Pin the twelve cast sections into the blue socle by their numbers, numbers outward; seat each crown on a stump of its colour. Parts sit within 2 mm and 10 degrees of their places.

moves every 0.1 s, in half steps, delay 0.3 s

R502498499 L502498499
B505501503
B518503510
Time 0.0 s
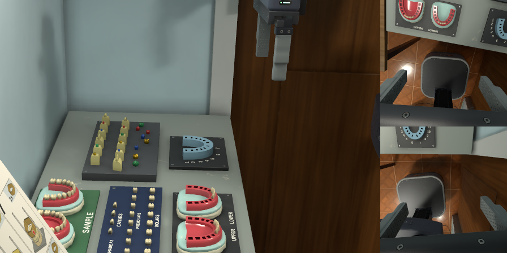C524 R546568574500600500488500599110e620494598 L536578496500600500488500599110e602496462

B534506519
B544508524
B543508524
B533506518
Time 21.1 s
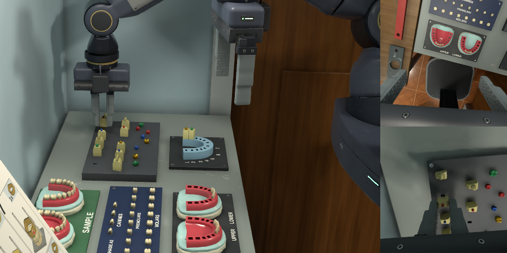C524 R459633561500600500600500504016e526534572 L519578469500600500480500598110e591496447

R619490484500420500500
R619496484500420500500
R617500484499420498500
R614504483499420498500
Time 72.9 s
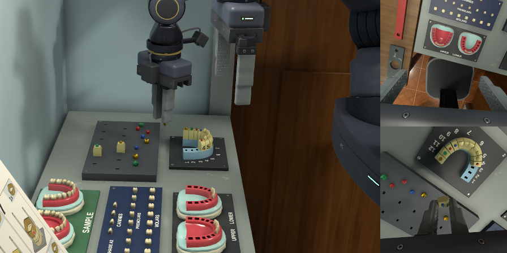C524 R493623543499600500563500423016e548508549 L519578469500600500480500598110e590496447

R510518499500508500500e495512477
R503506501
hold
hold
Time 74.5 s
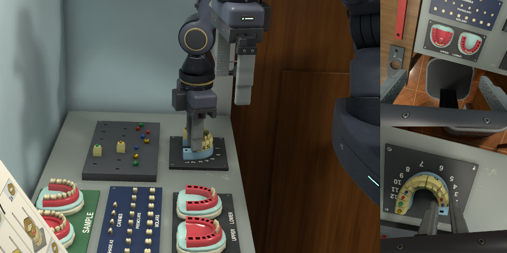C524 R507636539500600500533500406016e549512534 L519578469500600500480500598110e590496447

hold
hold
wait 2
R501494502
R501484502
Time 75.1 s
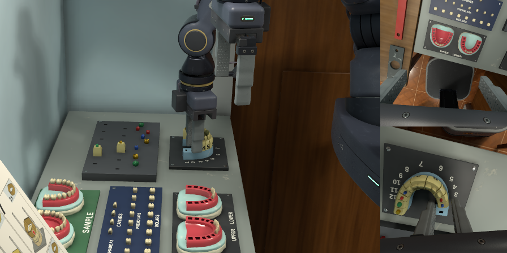C524 R507637539501600500533500406023e549512534 L519578469500600500480500598110e590496447

R498470501500496500500
R487456498500484500500
R468450498500466500500
R445462498500446500500
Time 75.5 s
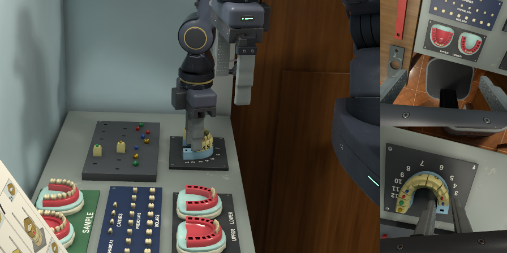C524 R507635539500600500533500406023e549511534 L519578469500600500480500598110e590496447

R430480499500430500500
R424494499500422500500
R421498496500418500500
R421500496498420501500
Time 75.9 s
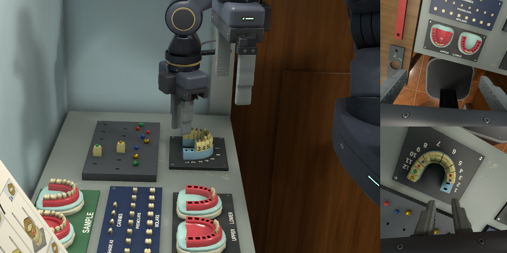C524 R498626539501600500559500419023e551509537 L519578469500600500480500598110e590496447

R422500497498422501500
R432506498498432501500
R442514497500440500500
R463522497501460502500
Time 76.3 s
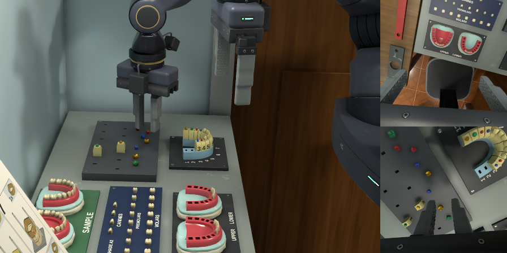C524 R481626538501600500594499465023e542515543 L519578469500600500480500598110e590496447

R482524497499480503500
R494514500499492503500
hold
hold
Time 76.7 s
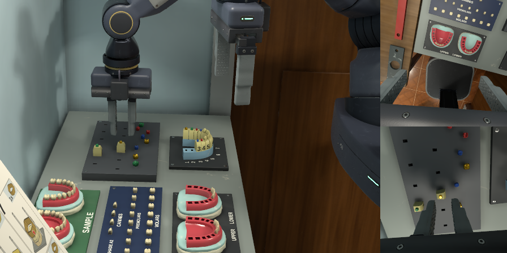C524 R471630538501600500600499501023e534523546 L519578469500600500480500598110e591496447

hold
R502510499
R504522499
R504528499
R502524499
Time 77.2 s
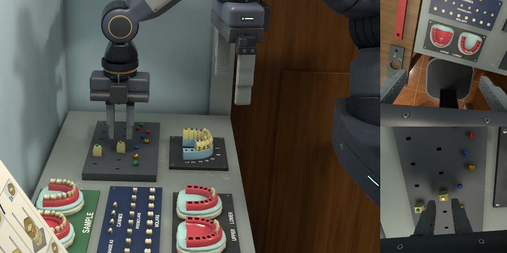C524 R470631538500600500600500503023e532525546 L519578469500600500480500598110e591496447

R501518502
R503512501500500500497
R503504501500500500496
hold
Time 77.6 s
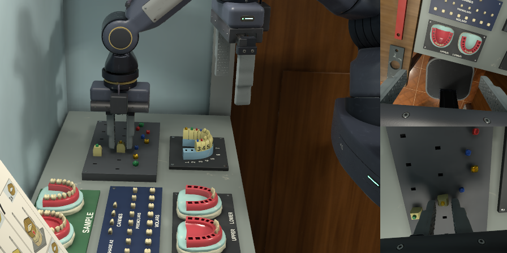C524 R470637537500600500600500503023e531527546 L519578469500600500480500598110e590496447

hold
R502498499500500500497
hold
R502500499500500500497
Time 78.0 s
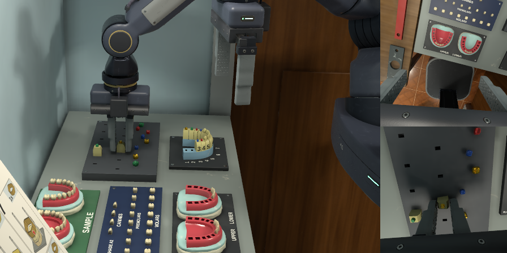C524 R470638538500600500600500503019e530528545 L519578469500600500480500598110e590496447

hold
R503496501
R503486501
R503470501500502500500
R511448501500512500500
R523434501500526500500
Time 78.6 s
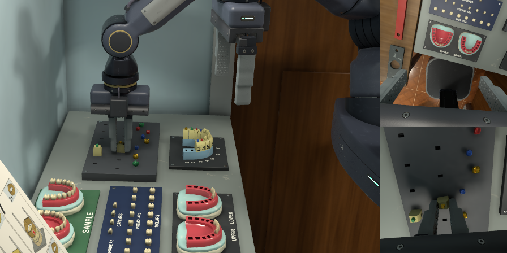C524 R470638538500600500600500503016e530528545 L519578469500600500480500598110e590496447

R542440499500546500500
R555460502500564500500
R561478502500574500500
R562490504500574500500
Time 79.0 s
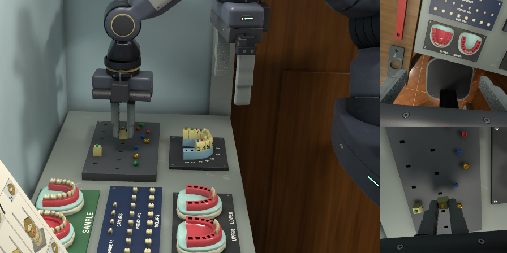C524 R472628538500600500600500494016e535522546 L519578469500600500480500598110e590496447

R560498504502574499500
R562498504502574499500
R564500503500576500500
R560502504500572500500
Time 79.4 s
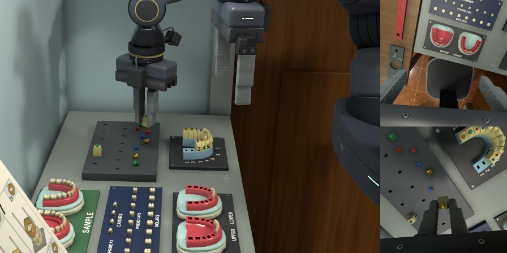C524 R484623538500600500585500447016e544513542 L519578469500600500480500598110e590496447

R558508503500568500500
R549516501500558500500e522500464
R534522502500540500500e508512458
R519524500500522500500e498518461
